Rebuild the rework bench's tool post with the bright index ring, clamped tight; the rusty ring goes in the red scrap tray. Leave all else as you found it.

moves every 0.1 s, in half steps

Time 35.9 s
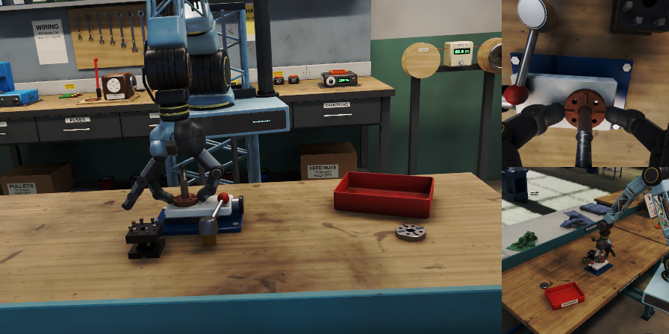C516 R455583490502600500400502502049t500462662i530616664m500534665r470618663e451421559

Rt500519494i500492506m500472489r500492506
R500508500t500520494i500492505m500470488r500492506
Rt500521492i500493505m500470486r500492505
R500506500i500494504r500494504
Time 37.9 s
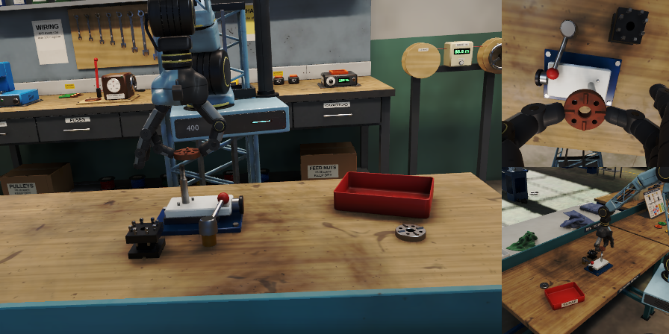C516 R460557490500600498400500492048t500462662i530595676m500534664r470594676e454412578

R560488506493466504500
R565496505493464504500
R567500506490464503500
R567502506490464503500
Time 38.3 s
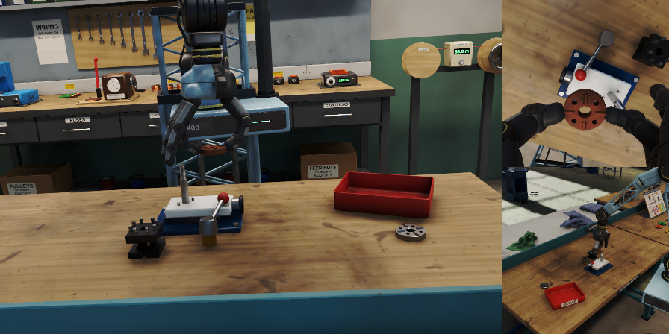C516 R474556491498600491406495466048t500462662i530595676m500534664r470594676e458411581

R567504506490464503500
R567510506492462502500
R568512508492462502500
R569512505491464505500
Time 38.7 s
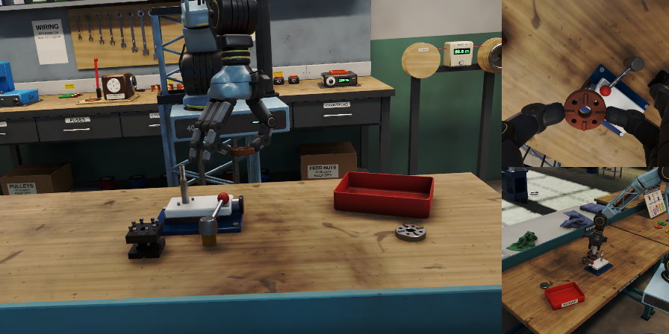C516 R489558492499599484419490442048t500462662i530595676m500534664r470594676e461411582

R569512505491464505500
R567514506492464502500
R566514507492464502500
R565512505490464503500e512504489
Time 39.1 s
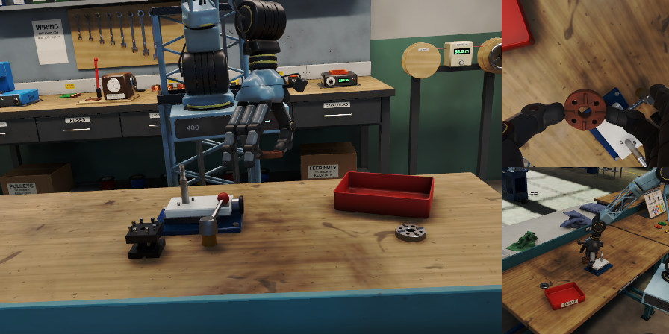C516 R503562493501598478438483423048t500462662i530595676m500534664r470594676e465411580

R565512505490464503500e511506487
R563512506490464503500
R563514506492462502500
R563512506492462502500
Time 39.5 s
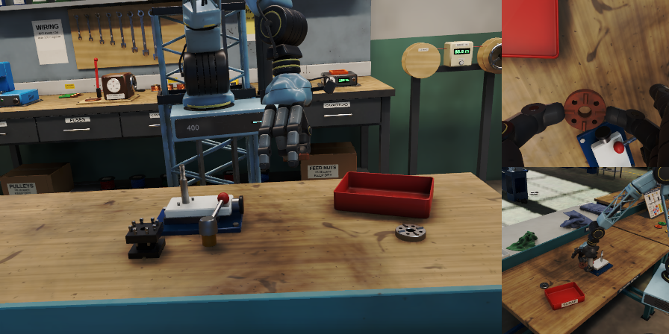C516 R517565494505596473462476411048t500462662i530595676m500534664r470594676e468413577

R560512506490464503500
R561512507491464505500
R563512506493464504500
R560512506492464502500
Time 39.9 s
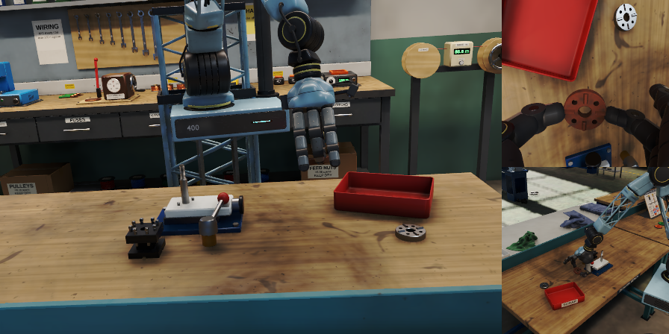C516 R531567495510594469488470405048t500462662i530595676m500534664r470594676e473414574

R560514506490464503500
R563514506490464503500
R565512505492462502500
R562512505492464502500
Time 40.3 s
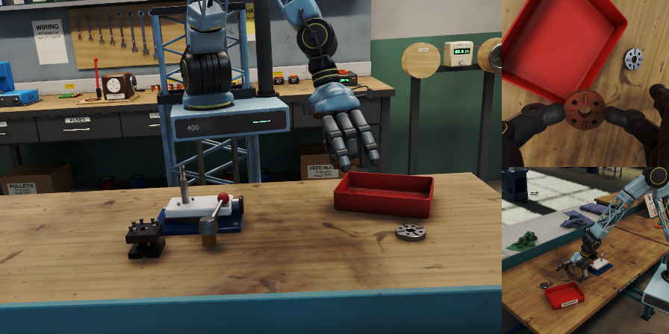C516 R544570496516593466515464408048t500462662i530595676m500534664r470594676e479417571

R564512504490464503500e525514479
R567514506491464505500e527516478
R567514506491464505500e530518479
R567514506492462502500e531518481
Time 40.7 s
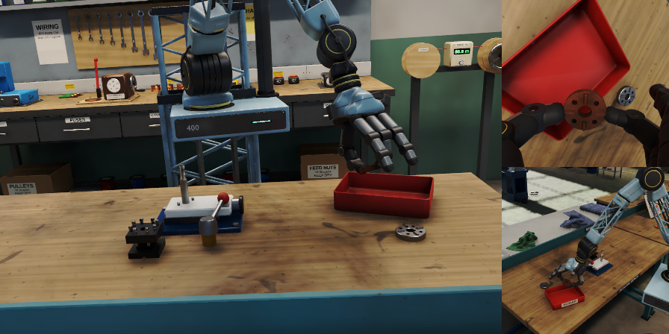C516 R559574498522591465540459418048t500462662i530595676m500534664r470594676e485420566

R565516505492464502500e531518481
R552514503492472502500e525516484
R539510504494478501500e518514488
R519504501497488499500e509506495
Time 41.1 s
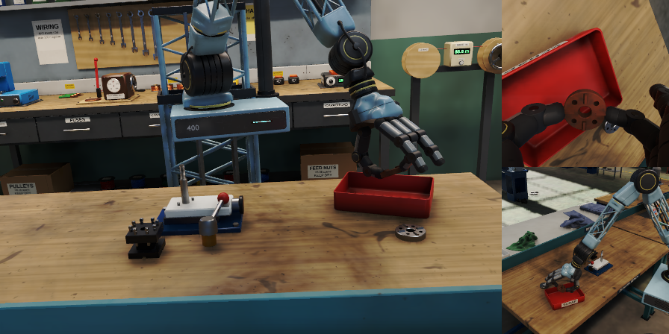C516 R570577498527590466556456430048t500462662i530595676m500534664r470594676e491424562

R504500500e504502498
Re501500502
hold
hold
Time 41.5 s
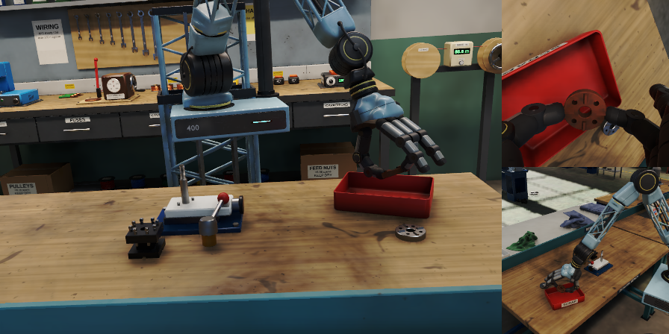C516 R570577498528590466557456430048t500462662i530595676m500534664r470594676e491424562

R498492501500510500500
R496486502500520500500
R496484505500528500500
R495488503500534500500
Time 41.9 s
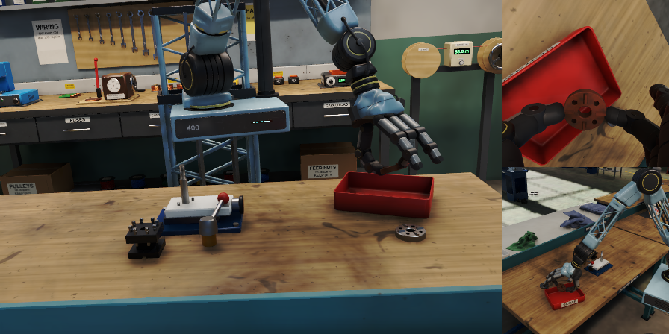C516 R569575499523590462545456422048t500462662i530595676m500534664r470594676e494423567

R497494504498538501500
R496498505499540503500
R496498505501538502500
R494498501500538500500e524506510
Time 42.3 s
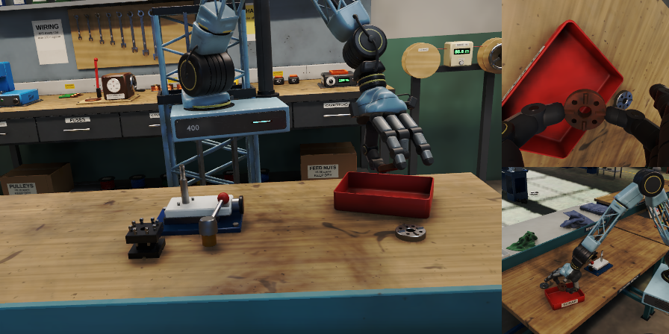C516 R568574499511590458521457412048t500462662i530595676m500534664r470594676e501423572

R495498503498538501500t500521491m500471488
R497498504498538501500
R496498502500538500500
R494500501501538502500
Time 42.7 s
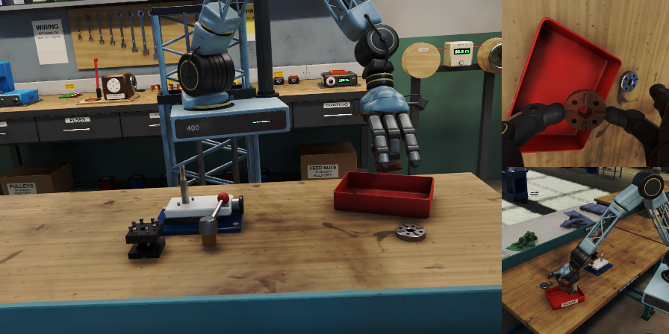C516 R567574500499590456495456410048t500462662i530595676m500534664r470594676e507424574

R496500502499538503500
R497500504498538501500
R496498502500538500500
R494498501500538500500
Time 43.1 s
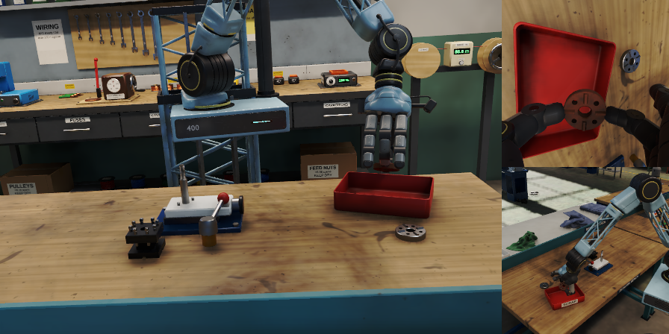C516 R565574500486590459469457415048t500462662i530595676m500534664r470594676e512426574

R498498501500538500500
R499498503501536502500e518516488
R496498500501538502500
R495500498500538500500
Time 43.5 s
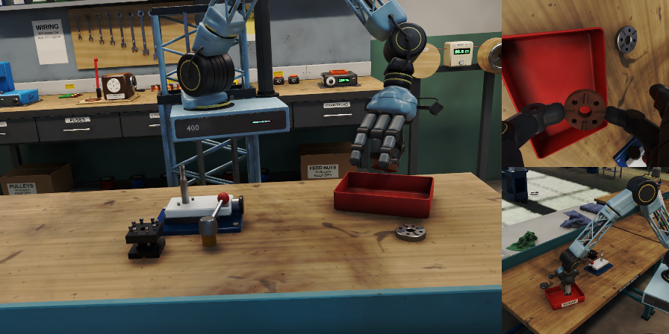C516 R564574500474590465447457427048t500462662i530595676m500534664r470594676e516429572

R496500502498538501500
R496498502498538501500
R496498500500538500500
R493498499500536500500
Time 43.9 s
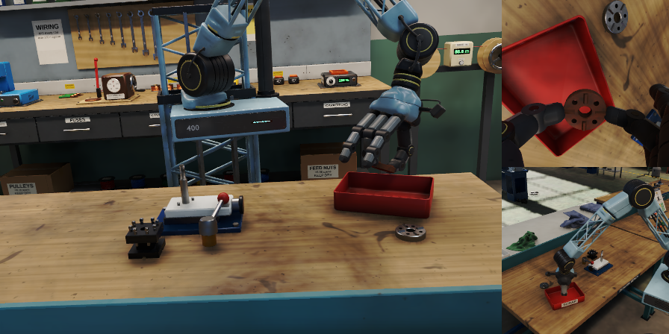C516 R564574501466590473429456445048t500462662i530595676m500534664r470594676e520433571

R493498499500536500500
R496500500500538500500
R496500500501538502500
R496498500501538502500e507516480
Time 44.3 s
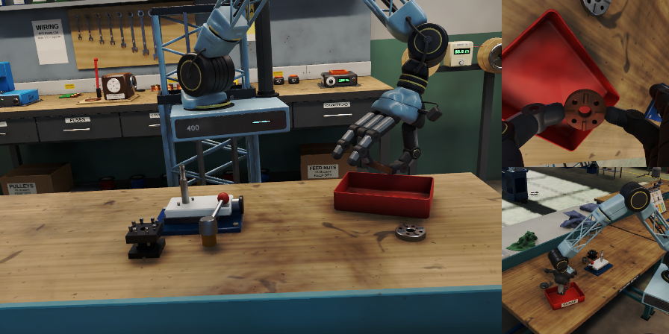C516 R563574501459590484416456467048t500462662i530595676m500534664r470594676e523436568

R493502499500538500500
R492508498500536500500
R496510500500530500500
R496510502500522500500
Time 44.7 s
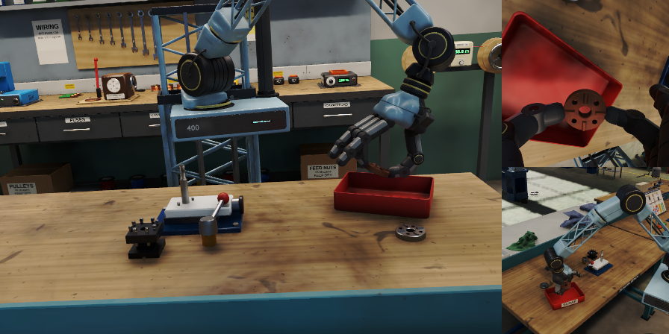C516 R561576502456590494411456489048t500462662i530595676m500534664r470594676e525440564

R498506501500512500500
hold
hold
hold
R500492500500490500500
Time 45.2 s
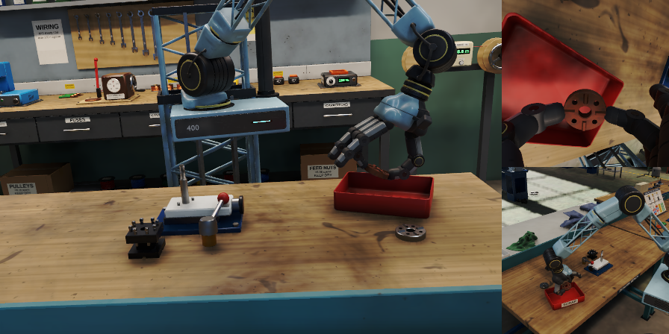C516 R561577502456590496411456492048t500462662i530595676m500534664r470594676e525441564

R502488499500480500500
R503486501500470500500
R504488500500464500500
R504494500500462500500
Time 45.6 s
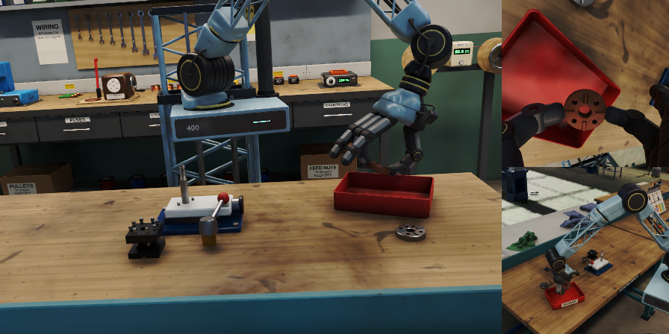C516 R562575501458590487414456474048t500462662i530595676m500534664r470594676e524438567

R504496500500462500500
R504498500500462500500
R504498500499462498500
R504498500499462498500
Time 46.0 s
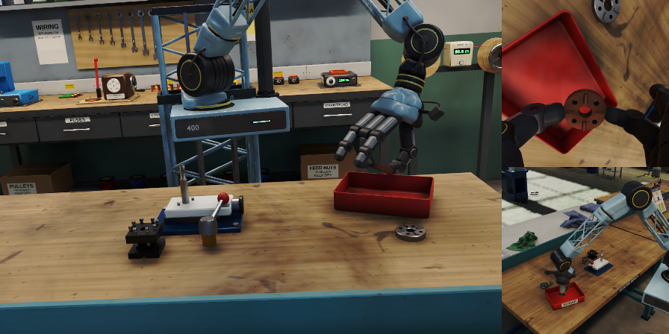C516 R563575501463590476425456451048t500462662i530595676m500534664r470594676e521434570

R504496500500462500500
R504498500500462500500e480486504
R503500501500464500500
R502498499500464500500
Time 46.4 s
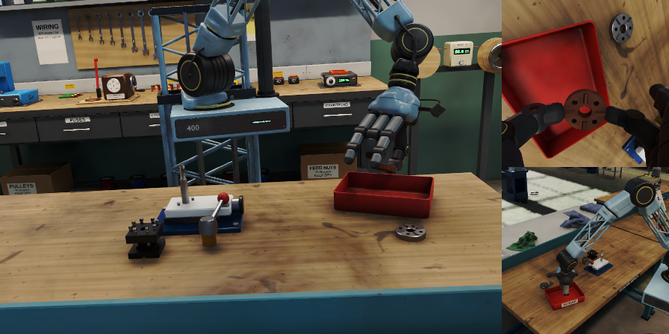C516 R564574500471590467442456432048t500462662i530595676m500534664r470594676e517431571

R503498501500462500500
R503498501502462499500
R502498499501462497500
R502498499499462498500
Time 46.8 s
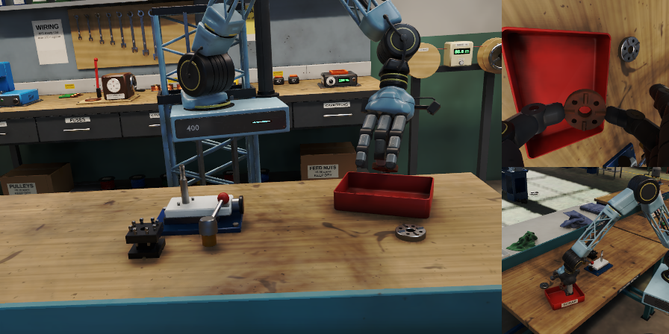C516 R565574500482590460463456418048t500462662i530595676m500534664r470594676e513428573

R503498501500462500500
R504498500500462500500
R502500499502464499500
R502498499502464499500
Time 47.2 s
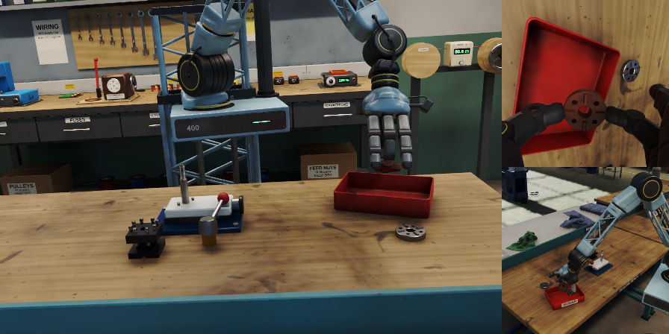C516 R566575500494590457488456411048t500462662i530595676m500534664r470594676e509425574

R501496497499462498500
R504498498499462498500
R504500498500462500500
R504498498502462499500
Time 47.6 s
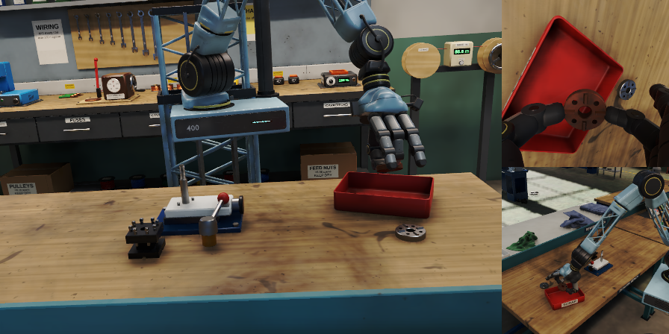C516 R567574499506590457514456411048t500462662i530595676m500534664r470594676e504423574

R501498497502462499500
R503498496501462497500
R503500496499462498500
R504502498500464500500
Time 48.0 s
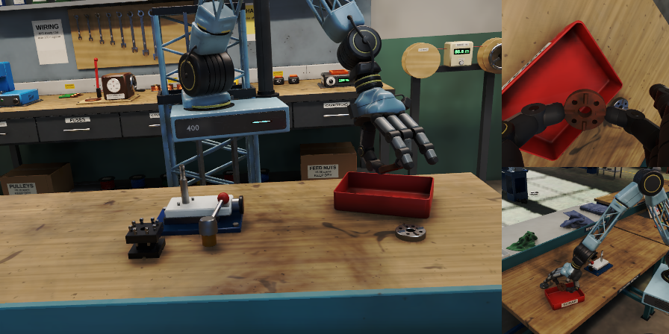C516 R568574499519590460538456419048t500462662i530595676m500534664r470594676e498422570

R504506498502464499500
R503510496502470499500
R501510497502478499500
R503504501500488500500
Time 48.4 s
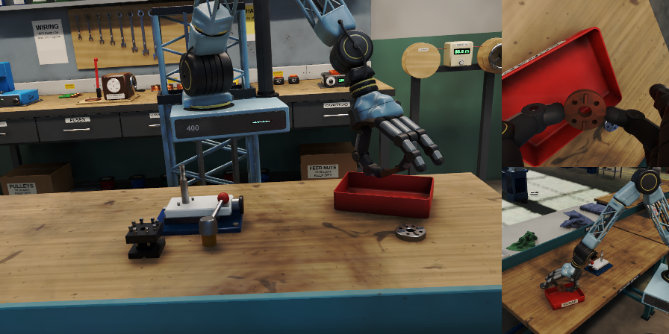C516 R569576498527590466556457429048t500462662i530595676m500534664r470594676e492424563

hold
hold
hold
R497518499
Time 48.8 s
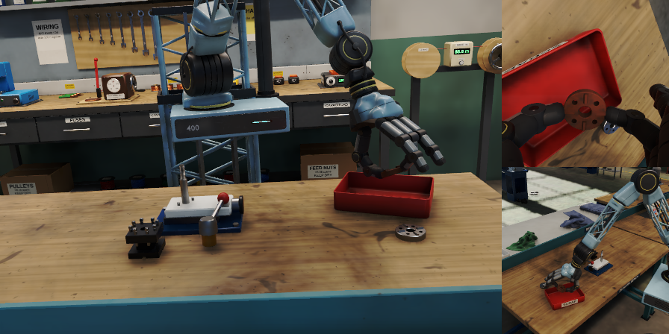C516 R569577498527590466557456430048t500462662i530595676m500534664r470594676e492424563

R498536501
R501548502e550518500
R500546500e557518505
R498538501e557516512
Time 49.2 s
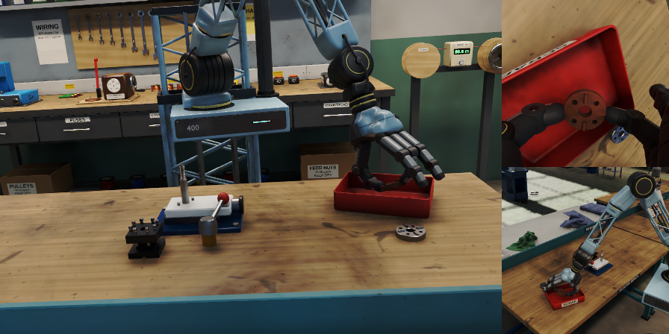C516 R569586498527590466557457430048t500462662i530595676m500534664r470594676e502427563

R501524502t500516493m500478492e546510518
R498510501t500506498m500492498e526506513
R497502499t500500501m500500501e508502507
Re501500502
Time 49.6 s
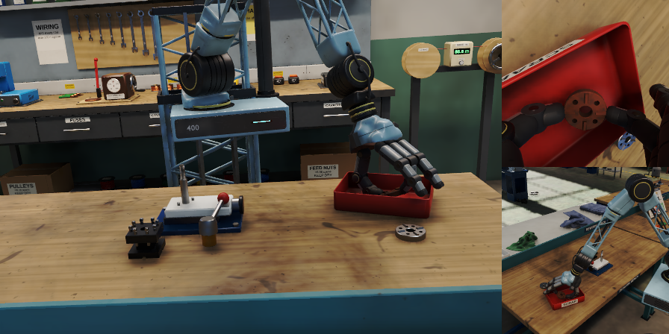C516 R569589498527590466557456430051t500462662i530595676m500536665r470594676e508429565

Rt500500501
hold
Rm500499499
R500498500t500497503m500500502
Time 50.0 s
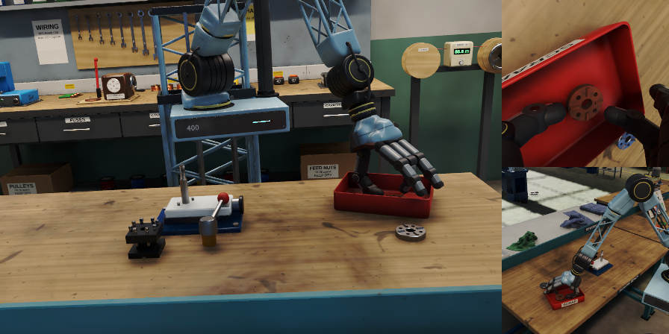C516 R569589498527590466557457430048t500463663i530595676m500534665r470594676e508429565

R500486500t500495505m500502505
R500472500m500502504
R498454496t500496503i500507497m500502502r500507497e434482484
R499442498t500499501i500517491m500503501r500518490e433478494
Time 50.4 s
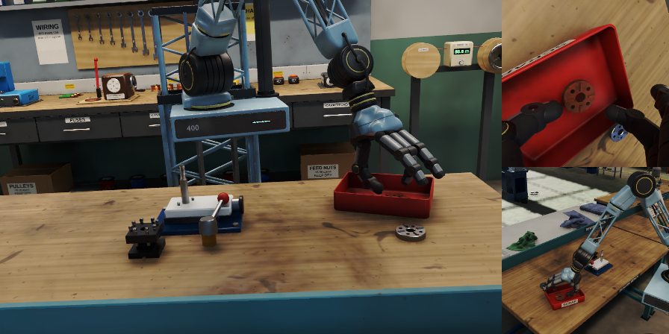C516 R569582498527590466557456430056t500457669i530599675m500537669r470598675e499427563

R502444495504508498500t500501498i500521487m500503499r500520489e444480499
R500454484507522496500t500501498i500518487r500518488e461490496
R501472477510532497500i500512491r500513490e479498491
R500488475510536497500t500500499i500509493m500501500r500509493e496506489
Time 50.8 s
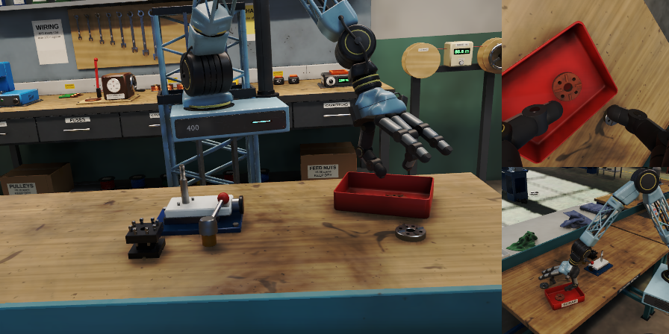C516 R569573495523591466543459419058t500458667i530621660m500539668r470620661e490424562

R501498477510536497500r500506495e507510487
R500502475510536497500i500502498e511512487
R499502473510536497500i500501499e514512488
R499502473508536498500i500501499r500501499e513512486
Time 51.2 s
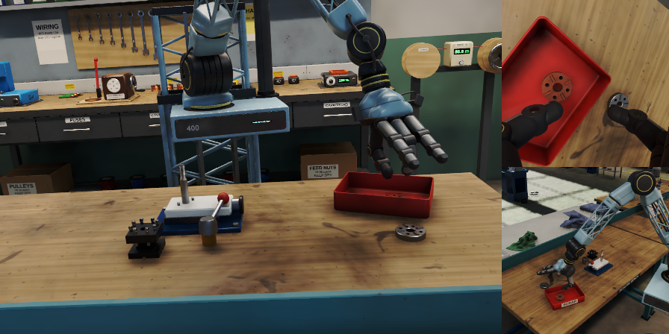C516 R569574489516593468518465408058t500458666i530622659m500540669r470624658e492426559

R500504475508536498500i500503497
R501502477508536498500
R500502475509536495500
R500502475509536495500
